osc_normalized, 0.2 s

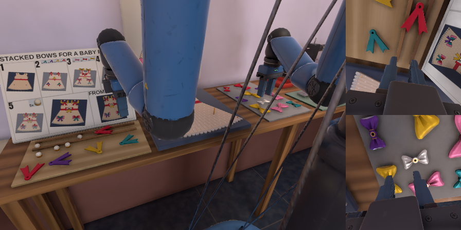R 360 -333 62, 0 0 -100, 0 -100 0, 37. L 409 274 80, 0 -1 -100, 100 2 0, 25. Base. Camera -182 334 389, 80 -33 -50, -39 -92 -1

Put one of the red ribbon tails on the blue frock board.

[0.000, 0.000, 0.000, 0.000, 0.000, 0.000, 0.22, 0.003, 0.071, -0.015, 0.000, 0.000, 0.000, 0.48, 0.000, 0.000, 0.000]
